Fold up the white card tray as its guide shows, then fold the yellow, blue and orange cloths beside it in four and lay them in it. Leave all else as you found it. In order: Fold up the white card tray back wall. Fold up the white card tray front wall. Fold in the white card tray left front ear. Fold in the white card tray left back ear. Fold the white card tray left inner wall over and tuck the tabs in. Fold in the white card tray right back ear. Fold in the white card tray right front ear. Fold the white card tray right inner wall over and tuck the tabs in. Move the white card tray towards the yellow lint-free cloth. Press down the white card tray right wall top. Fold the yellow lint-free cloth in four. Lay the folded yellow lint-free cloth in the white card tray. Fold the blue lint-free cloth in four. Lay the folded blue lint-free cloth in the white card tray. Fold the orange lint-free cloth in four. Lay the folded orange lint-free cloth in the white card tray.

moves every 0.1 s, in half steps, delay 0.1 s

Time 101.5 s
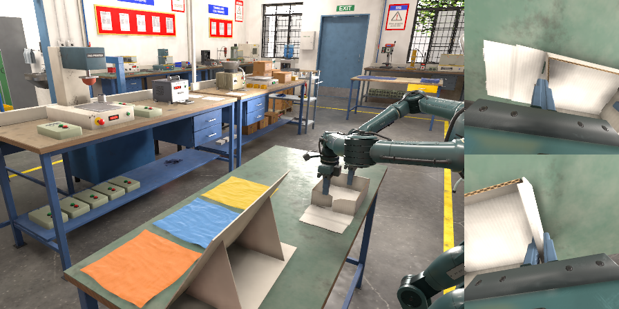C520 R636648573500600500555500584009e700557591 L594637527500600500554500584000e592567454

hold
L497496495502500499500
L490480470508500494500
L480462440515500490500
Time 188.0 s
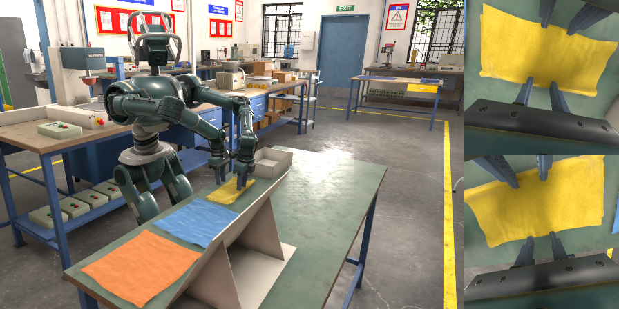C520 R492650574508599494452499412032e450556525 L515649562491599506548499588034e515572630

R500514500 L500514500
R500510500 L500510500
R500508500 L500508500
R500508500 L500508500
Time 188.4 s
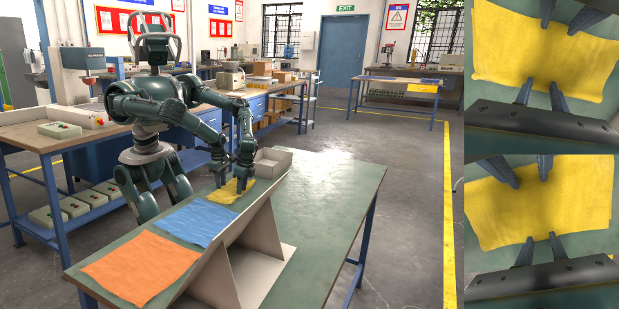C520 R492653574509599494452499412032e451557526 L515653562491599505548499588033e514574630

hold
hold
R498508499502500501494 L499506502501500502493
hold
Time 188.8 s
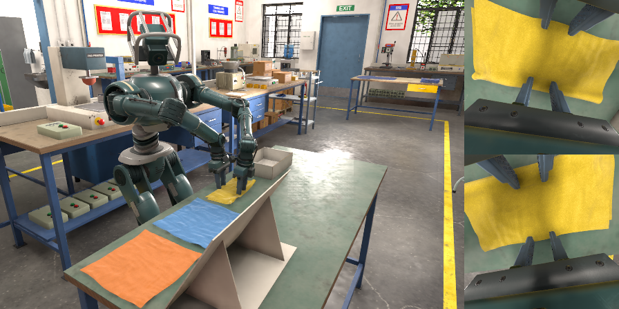C520 R492654575509599494452499412030e451557526 L515653562492600505548500588033e514574629

hold
hold
R499506498499500502494 L500506500500500500493
hold
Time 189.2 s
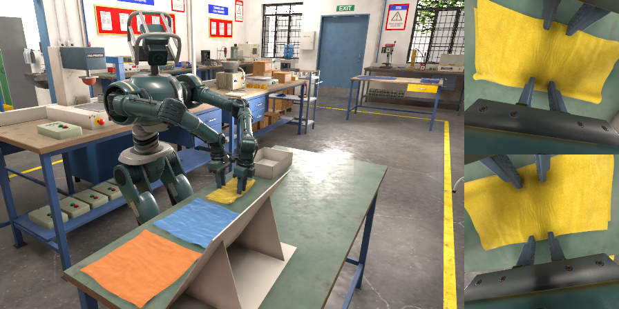C520 R492654575509599495452500412022e451557526 L515653562491599505548500588022e514574629

L501506502
hold
R500506500500500500495 L501506502502500501495
hold
hold
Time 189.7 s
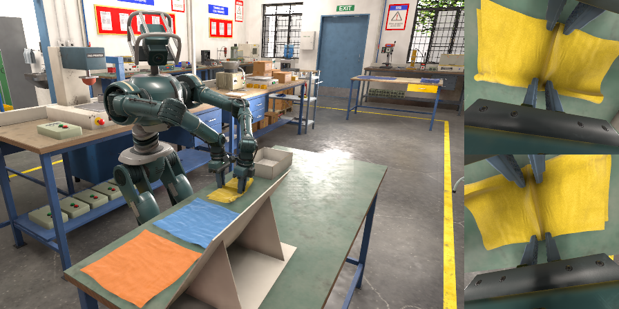C520 R492654575509599495452500412016e451557526 L515653562491599505548500588015e514574630

hold
R499506498499500502494 L499506502500498500494
hold
L501504502502500501500
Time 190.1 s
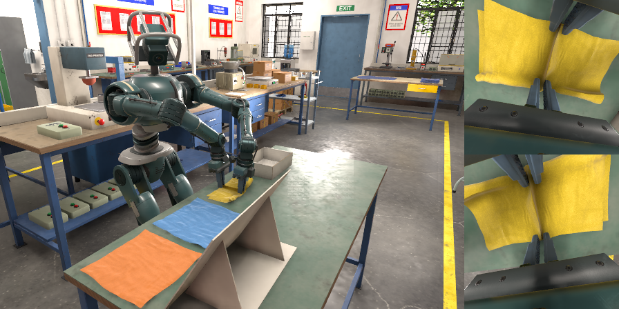C520 R492654575509599495452499412009e451557526 L515653562491599505548500588009e514574630

hold
R498506499500500500497 L501504502502500501497
hold
R499504498500500500504 L501504502500500500504
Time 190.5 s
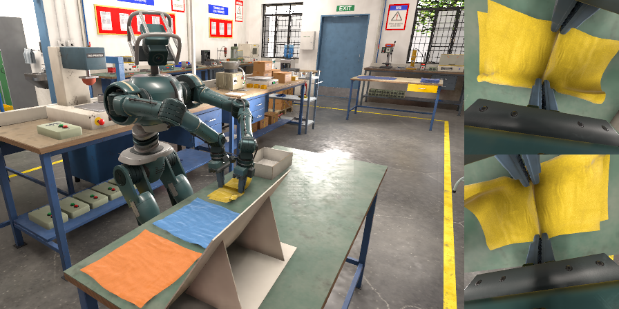C520 R492654575509599495452500412003e451557526 L515653562491599505548500588004e514574629

hold
R498504499499500502497 L502504501500500500497
hold
L499504502
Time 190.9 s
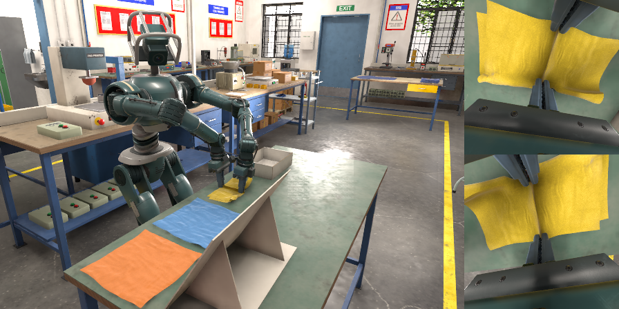C520 R492654575509599494452499412002e451557526 L515653562491599505548500588002e514574630

hold
hold
L500504500502500501504
R501504498500500500504
hold
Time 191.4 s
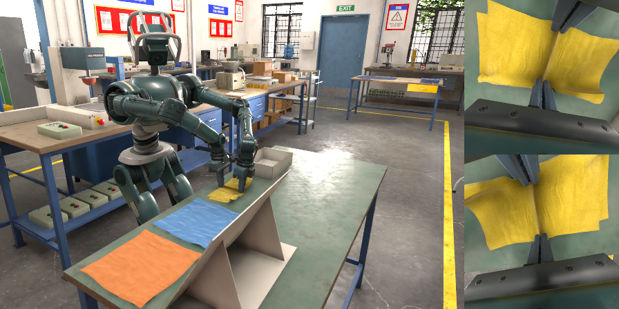C520 R492654575509599494452499412002e451557526 L515653562491599505548500588003e514574630

L501504502
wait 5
R498496499 L499496502
R498486499 L499486502
R500472500 L502472501
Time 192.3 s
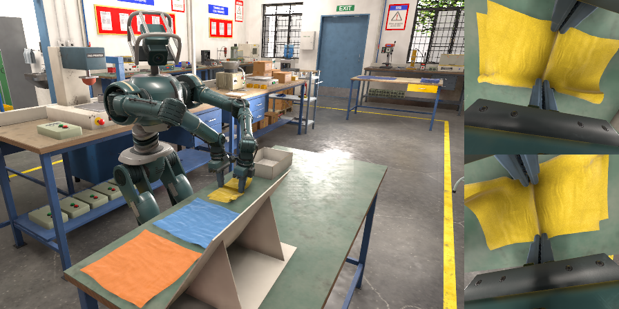C520 R492653575509599494452499412002e451557526 L515652562491599506548500588003e514574630

R500462500 L500460500
R500456500 L500456500
R500460500 L500460500
R500476500 L502474501
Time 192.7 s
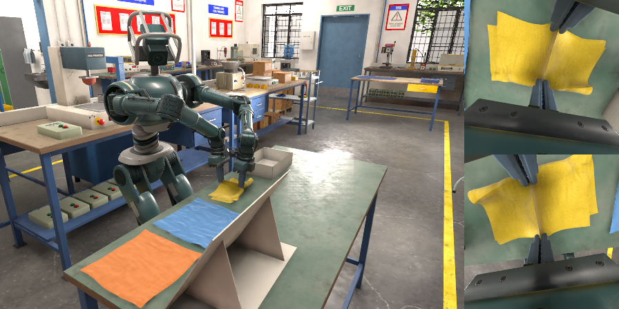C520 R492646575509599494452499412002e449553525 L515645562491599506548499588002e515570631

R500492500
hold
hold
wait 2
R500478500 L501478498
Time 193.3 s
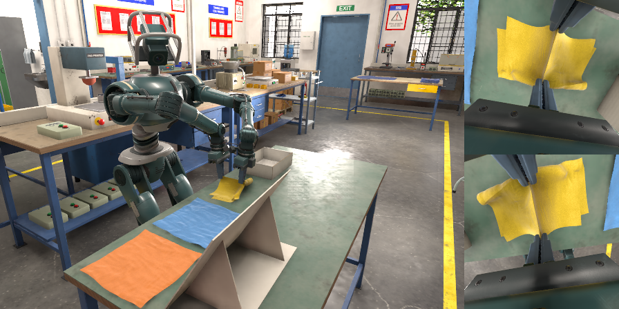C520 R492643574509599494452499412002e449551524 L515642562491599506548499588002e516569631

R501456498 L501456498e504470499
R502444499 L502444499
R502446501 L502446501
R502446499e490462499 L504446499
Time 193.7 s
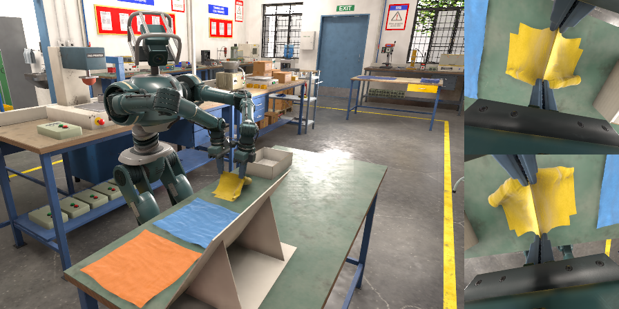C520 R492635574509599494452500412002e447546523 L515634562491599506548499588002e517564632

R502446499 L504444499
R506442500500502500500 L505440497500502500500
R511438499500504500500 L510438494500504500500
R513434498500506500500 L512436493500506500500
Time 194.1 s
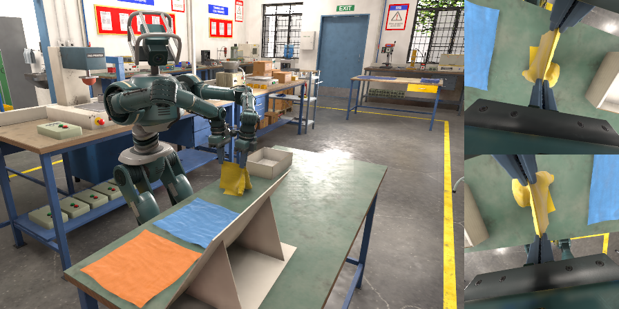C520 R493623574509599495452500412002e445539523 L516622561491599506548500587002e517558633

R513434499500506500500 L510434494500506500500
R513436499500506500500 L510434494500506500500e493462496
R511440499500506500500 L510440494500506500500
R506462500 L507462496
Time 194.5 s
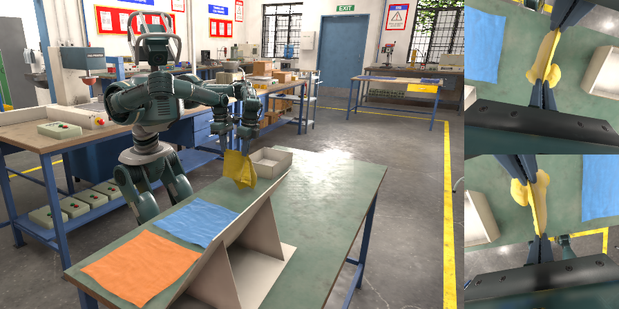C520 R496609574509599494448500415002e443533523 L518608560491599506552500585002e516551632

R502488501
hold
hold
hold
